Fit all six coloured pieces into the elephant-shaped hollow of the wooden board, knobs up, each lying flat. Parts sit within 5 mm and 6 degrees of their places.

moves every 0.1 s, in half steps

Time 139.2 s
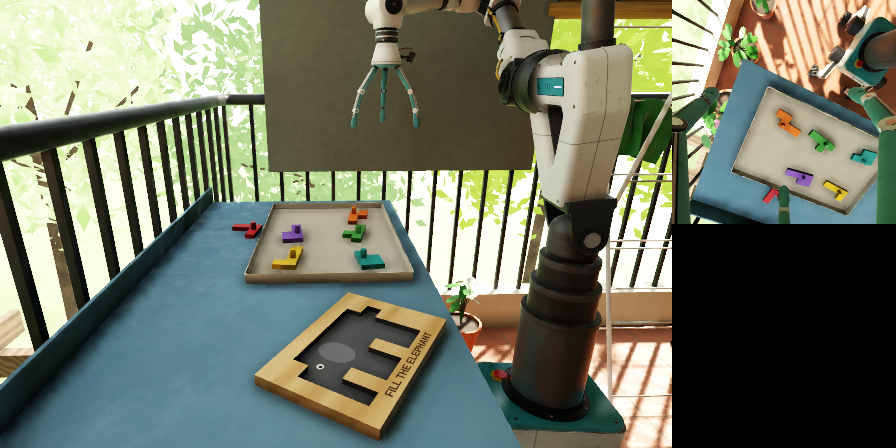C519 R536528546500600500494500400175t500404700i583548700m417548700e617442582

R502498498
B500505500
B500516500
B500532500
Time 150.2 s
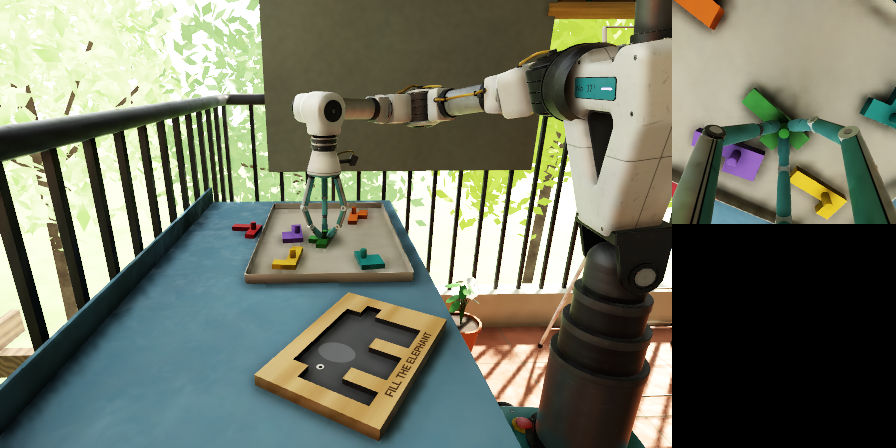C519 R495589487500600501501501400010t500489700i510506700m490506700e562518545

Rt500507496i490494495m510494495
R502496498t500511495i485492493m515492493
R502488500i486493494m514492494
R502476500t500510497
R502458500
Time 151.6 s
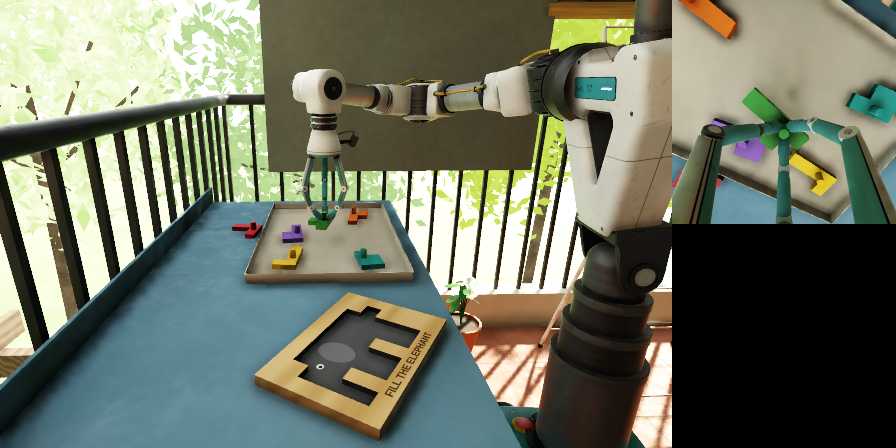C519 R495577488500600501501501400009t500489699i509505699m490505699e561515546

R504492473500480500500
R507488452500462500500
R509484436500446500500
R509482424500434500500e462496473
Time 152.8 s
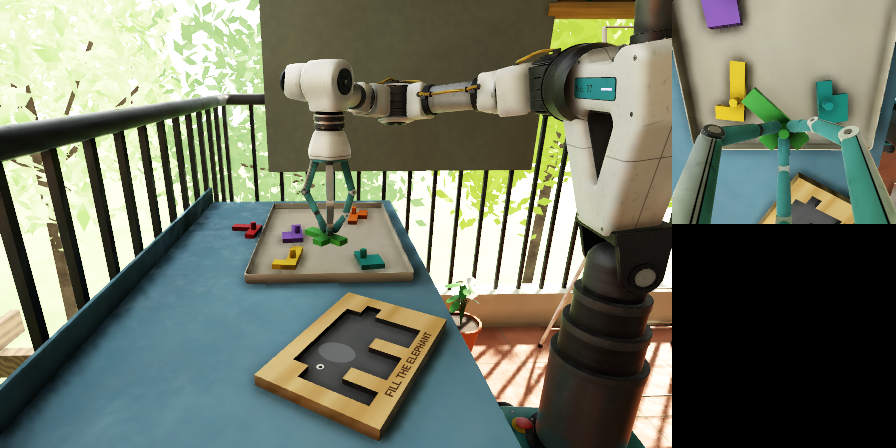C519 R499574451500600499590500457009t500489699i509505699m490505699e542515529

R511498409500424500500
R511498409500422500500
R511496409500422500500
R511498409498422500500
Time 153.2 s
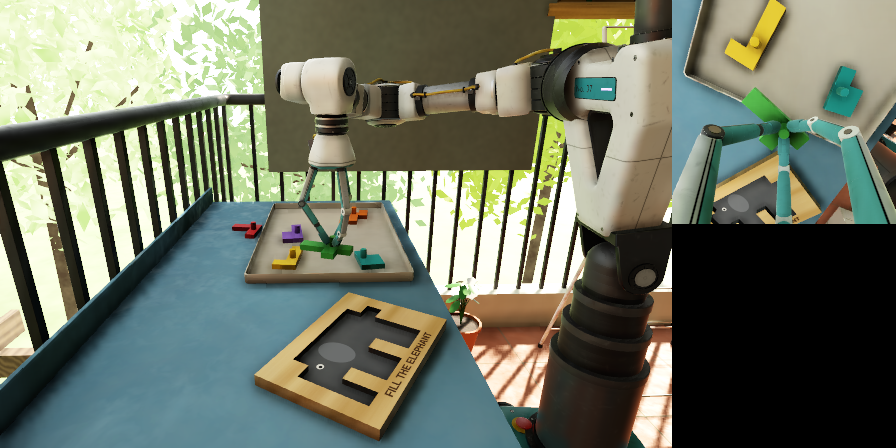C519 R500574436501600500600499501009t500489699i509505699m490505699e534515518

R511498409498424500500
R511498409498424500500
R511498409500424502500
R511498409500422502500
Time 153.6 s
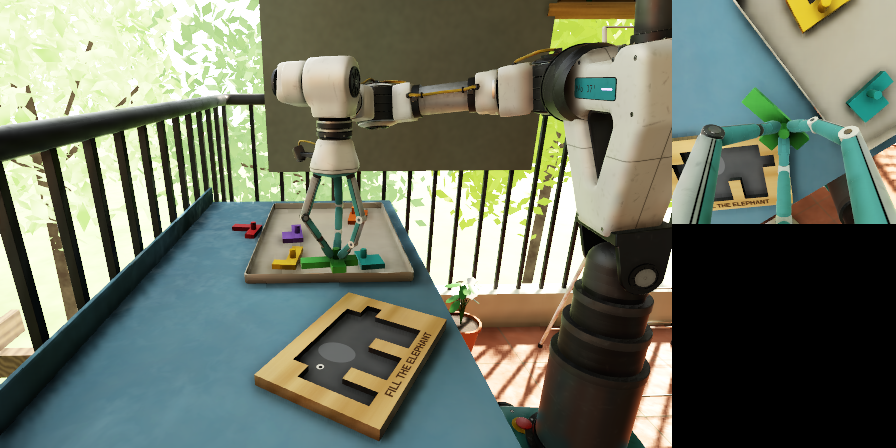C519 R502574421501600500590500544009t500489699i509505699m490505699e527515507

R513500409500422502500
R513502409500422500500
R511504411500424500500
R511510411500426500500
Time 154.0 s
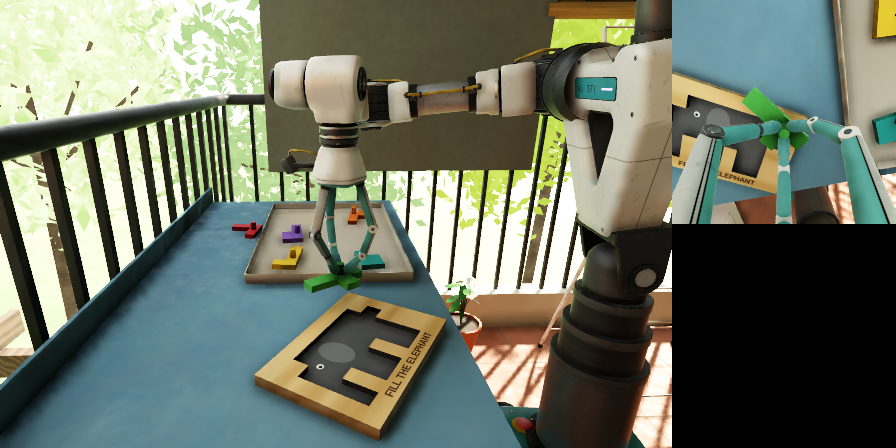C519 R503574406501600500562499578009t500489699i509505699m490505699e522514493

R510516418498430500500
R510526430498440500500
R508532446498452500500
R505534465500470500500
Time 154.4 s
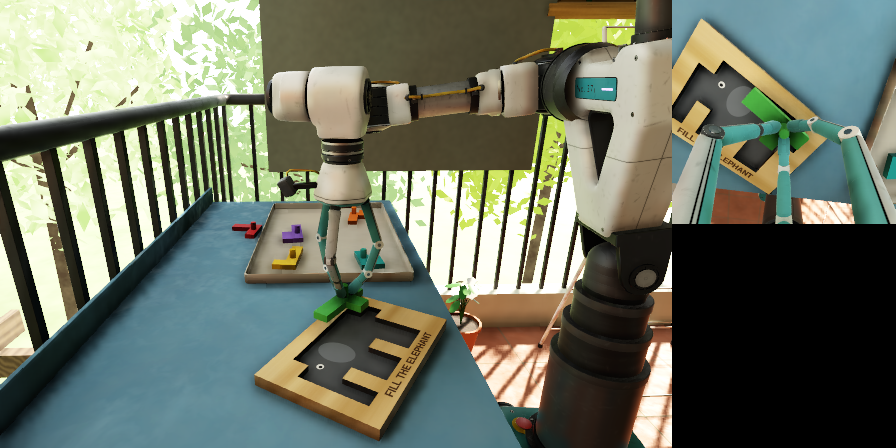C519 R505579395501600500532500595009t500489699i509505699m490505699e520515483

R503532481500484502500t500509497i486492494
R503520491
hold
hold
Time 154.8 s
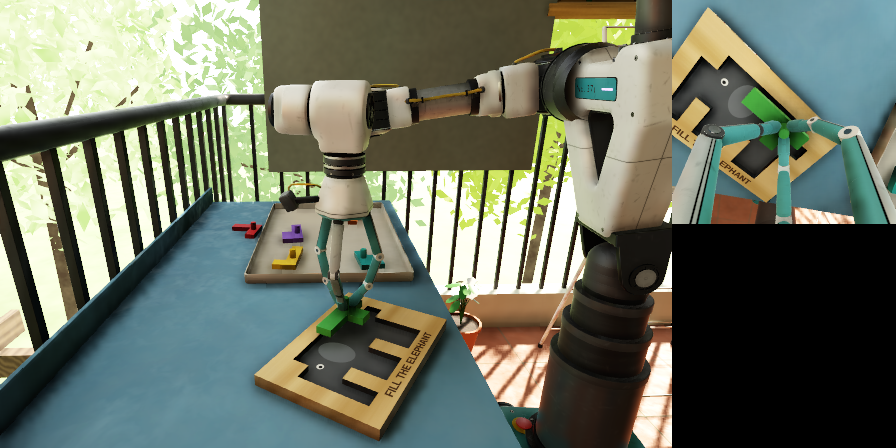C519 R505583393500600500528500596009t500489699i509505699m490505699e519517481

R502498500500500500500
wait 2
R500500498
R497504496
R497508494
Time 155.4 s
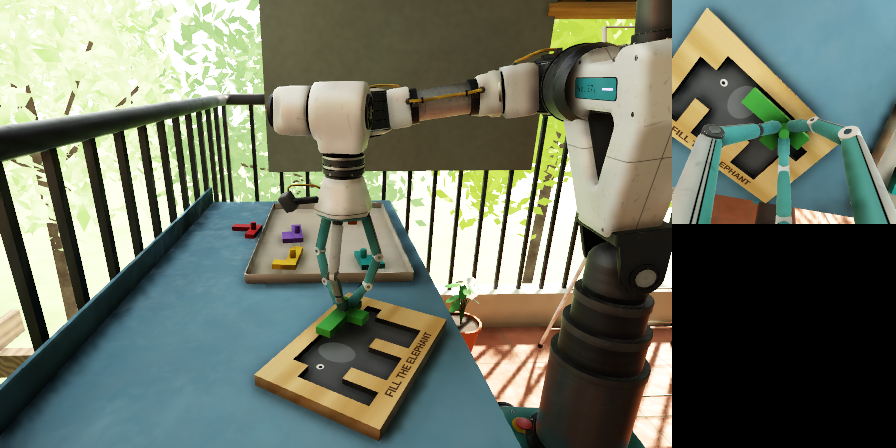C519 R504583393501600500528500596009t500489699i509505699m490505699e520517481

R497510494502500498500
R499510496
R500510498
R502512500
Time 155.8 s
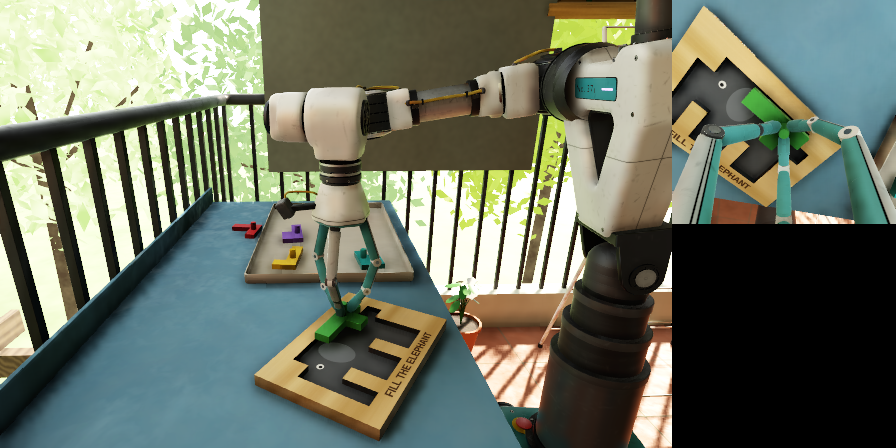C519 R504585393502600501528499596009t500489699i509505699m490505699e520518480

R502512500500502502500
R500512502t500508497i486493494m515492493
R500510502
R500508500500500500500
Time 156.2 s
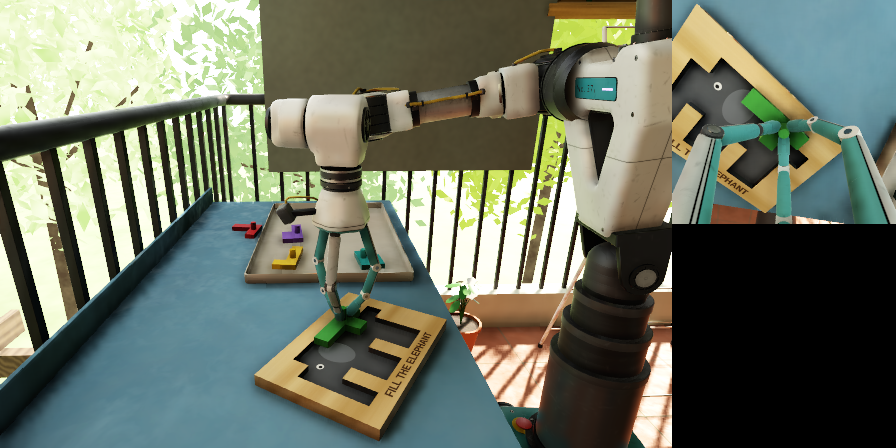C519 R504587394501600501529499596009t500489699i509505699m491505699e520519480

hold
R502502498
hold
hold
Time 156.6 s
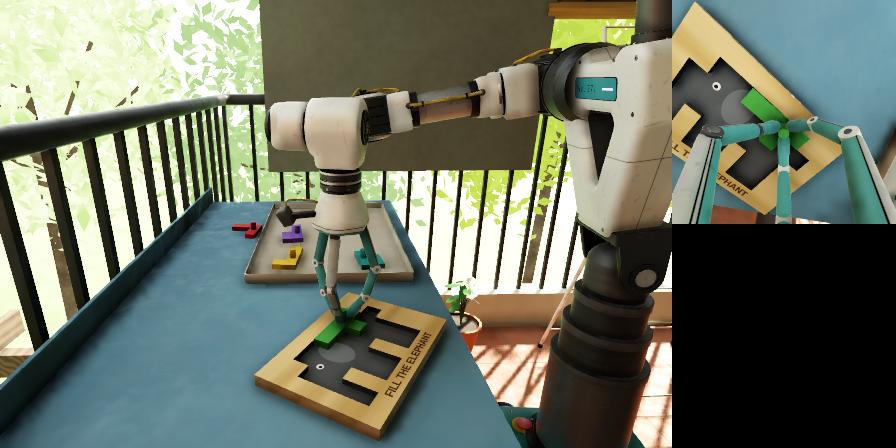C519 R504588393501600501529499596009t500489699i509505699m491505699e520520480

hold
Rt500507498i490495496m511494496
Rt500502500i496498499m504498499
Rt500499500i501500500m499500500
Rt500499500i501501500m499501500
Rt500498500i501501500m499501500
Rt500498500i502501500m499501500
hold
Ri502501500m498501500
R502494498t500498500i502502500m497502500
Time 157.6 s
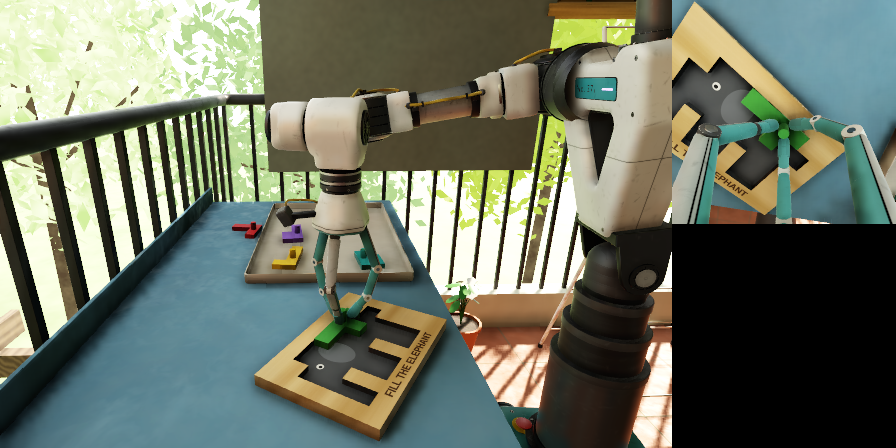C519 R504588393501600501529499596017t500485699i513507699m487507699e520520480

R502478498t500496500i503502500m496502500
R501456504i503502500m497502500
R490434528
R477424562
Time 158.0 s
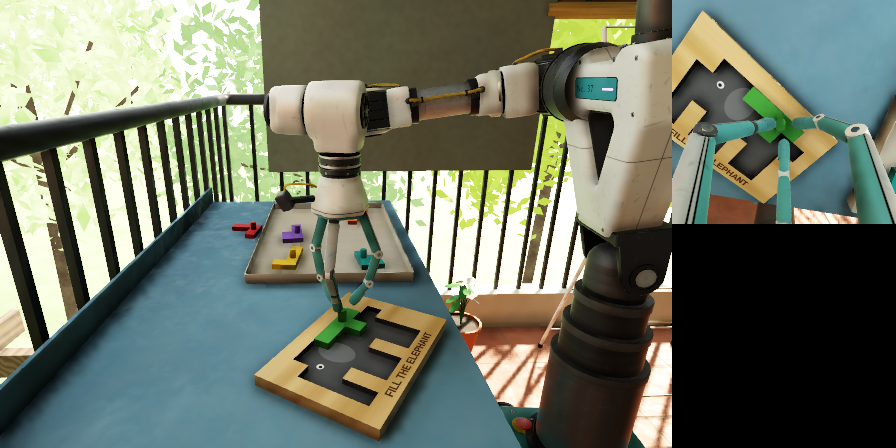C519 R504583395501600501528499596024t500481699i516509699m484509700e520517481

R460436601500498500500
R451458631
R443480648500498500500
R440490654500498500500
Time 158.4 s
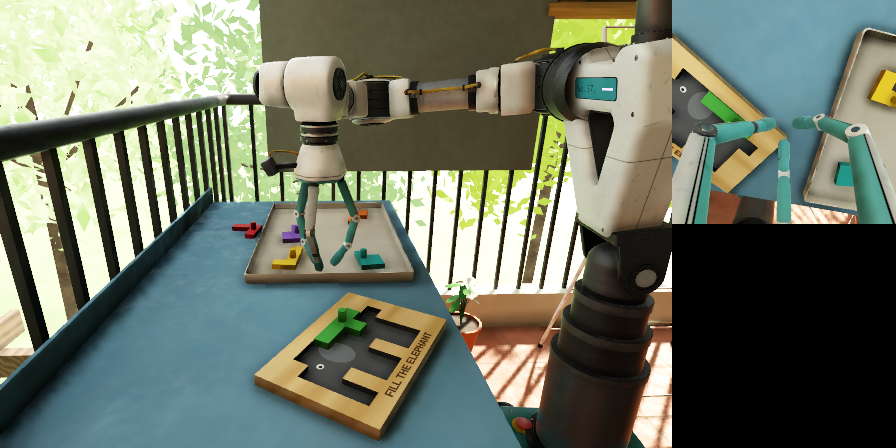C519 R494574417501600500528500596025t500481699i516509699m484509700e523512497

R440496654500496502500
R442500654
R441506650
R444514642500498500500
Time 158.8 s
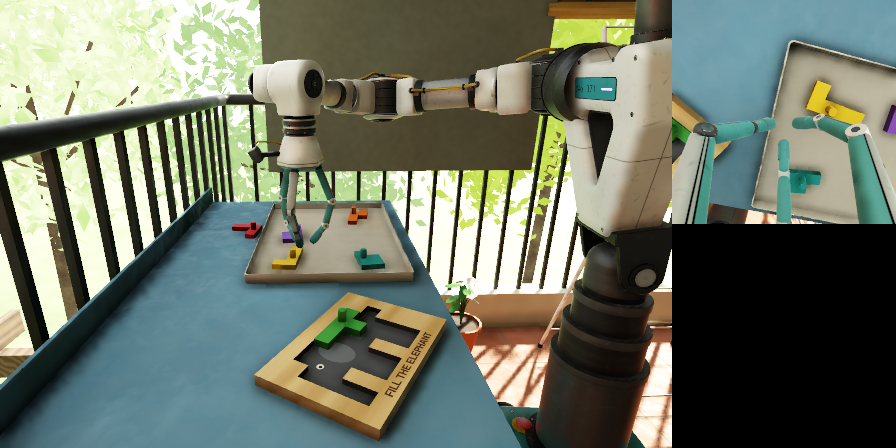C519 R484575443500600500526500597025t500481699i516509699m484509700e532511515

R455526616
R468534586
R481536551
R492532526
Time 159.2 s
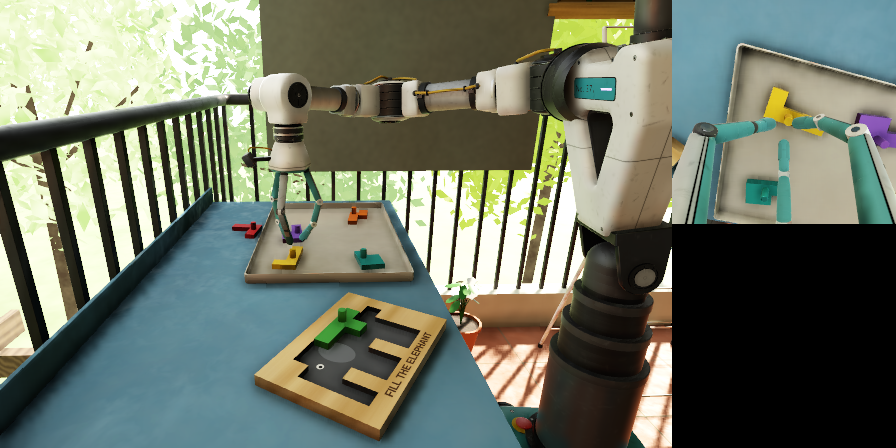C519 R479580457501600499525500597025t500481699i516509699m484509700e537513523

R497520509
hold
hold
R502498498
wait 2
R502506498
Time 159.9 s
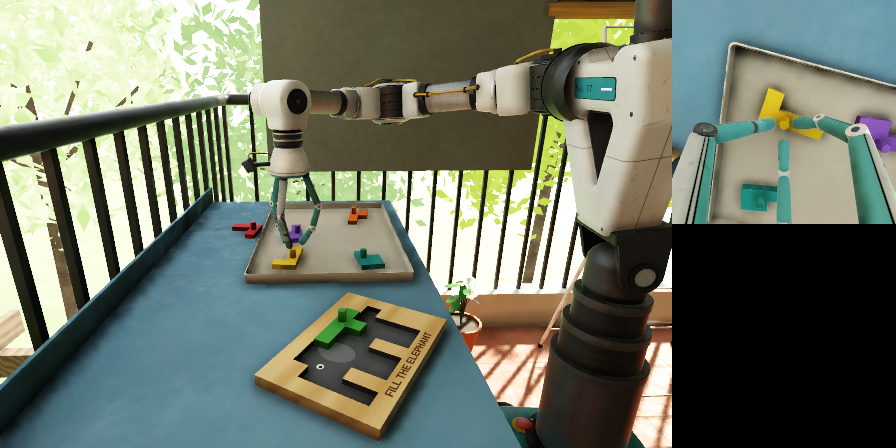C519 R478583458501600500525500597025t500481699i516509699m484509700e538514524

R500516498
R500526500
R500530500t500502500i497499500m503499500
R500526500t500504500i496498500m504498500
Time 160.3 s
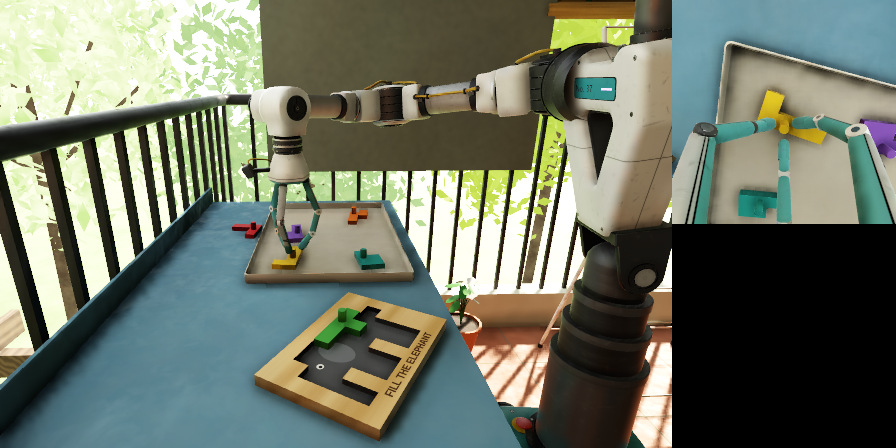C519 R478586458501600500525500597024t500482699i516509699m484509699e538516524

R500516498500500502500i496498500m504497500
Rt500504500i496497500m504497500
R502500498t500504500i496497500m504497500
Rt500504500i496497500m505498500
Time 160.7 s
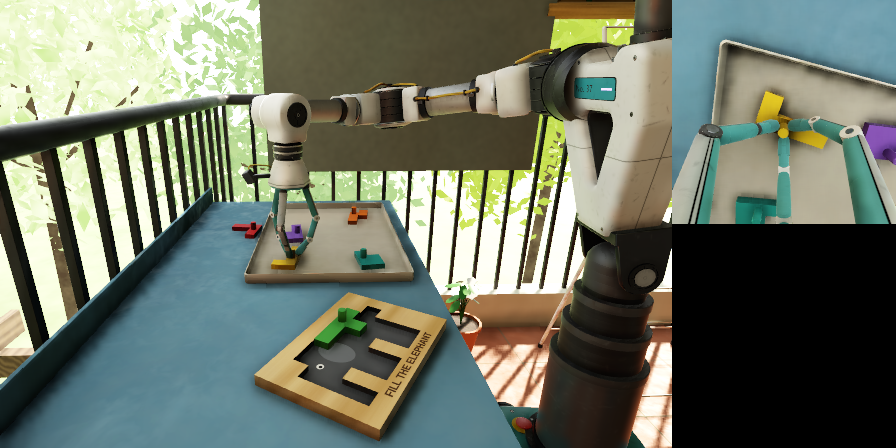C519 R478589458500600500525500597012t500487699i511506700m489506700e538517524

Rt500499500i499500500m501500500
Rt500503499i495497498m505497498
R502496498t500508497i490494495m510494495
R502488498t500511496i486492494m514492494
R502476498
R502458498
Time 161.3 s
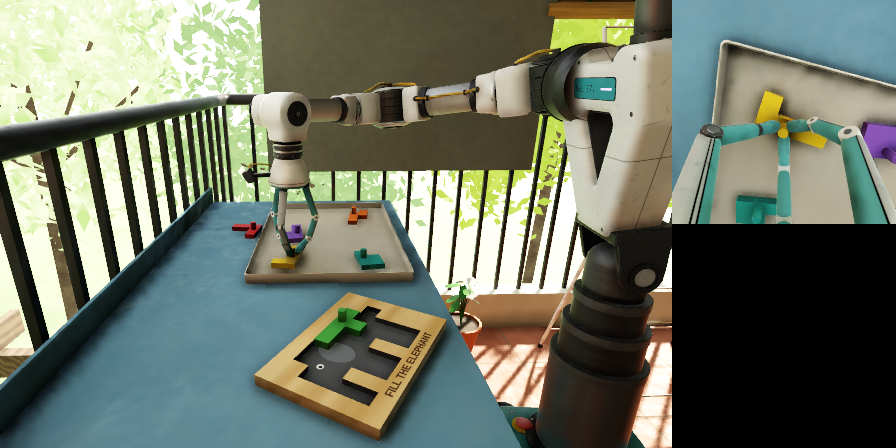C519 R478588458500600500525500597009t500488699i509505699m491505699e538516524

R502446498
R502444498
R504450497
R502466498
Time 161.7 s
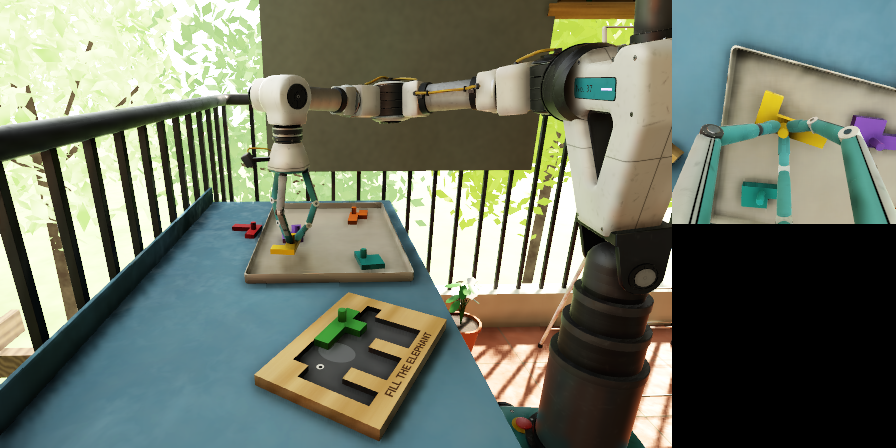C519 R478579458500600500525500597009t500488699i509505699m491505699e538513524

hold
hold
R502496498
hold
hold
